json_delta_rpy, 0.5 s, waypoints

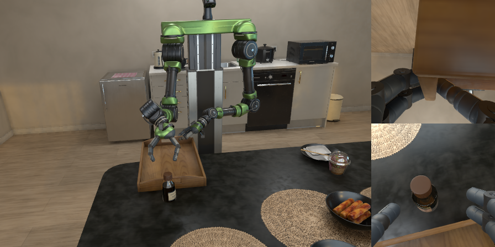R 732 -315 173, 66 -11 -75, -15 -99 1, 76, tips 0 -47 146, 12 46 147, -12 46 147. L 265 -211 47, -3 -84 -55, 100 -6 4, 5, tips 0 9 144, 12 -14 146, -12 -12 146. Camera 1724 -300 703, -93 8 -36, 10 99 -4

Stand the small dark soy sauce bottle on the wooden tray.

{"right": {"position": {"x": 39.4, "y": 14.6, "z": -80.7}, "rotation": {"roll": 0.5, "pitch": -0.3, "yaw": 2.1}, "grip": 0.61, "thumb": {"thumb_x": 0.0, "thumb_y": 0.3, "thumb_z": 0.0}, "index": {"index_x": 0.0, "index_y": 0.3, "index_z": 0.0}, "middle": {"middle_x": 0.0, "middle_y": 0.4, "middle_z": 0.0}}, "left": {"position": {"x": -0.3, "y": 1.0, "z": -3.1}, "rotation": {"roll": 0.5, "pitch": 0.3, "yaw": 0.2}, "grip": 0.00, "thumb": {"thumb_x": 0.0, "thumb_y": -17.0, "thumb_z": -8.0}, "index": {"index_x": 0.0, "index_y": 10.7, "index_z": -4.4}, "middle": {"middle_x": 0.0, "middle_y": 21.0, "middle_z": -10.0}}}
